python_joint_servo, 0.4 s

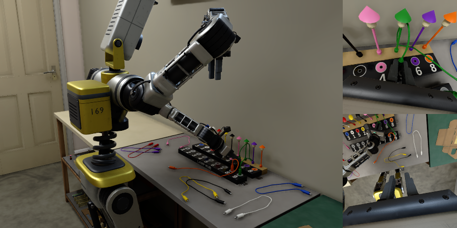R joints 153 46 -119 105 -46 100 -128, 341 -212 472, 0 0 -100, 0 -100 0, 25. L joints 64 -5 -103 55 18 -42 79, 586 -109 43, 72 -27 -64, -36 -93 -1, 11. Torso joints 473. Base. Camera -415 -1078 643, 53 81 -27, 84 -55 -1
right.servo_j([2.670, 0.808, -2.072, 1.838, -0.802, 1.743, -2.237])
right.gripper.move(0.025)
left.servo_j([1.115, -0.080, -1.796, 0.958, 0.321, -0.727, 1.378])
left.gripper.move(0.011)
torso.move(0.473)
base.move(0.000, 0.000, 0.000)

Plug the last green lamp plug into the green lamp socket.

right.servo_j([2.663, 0.805, -2.074, 1.827, -0.805, 1.744, -2.245])
left.servo_j([1.085, -0.096, -1.802, 0.910, 0.283, -0.704, 1.400])
left.gripper.move(0.000)
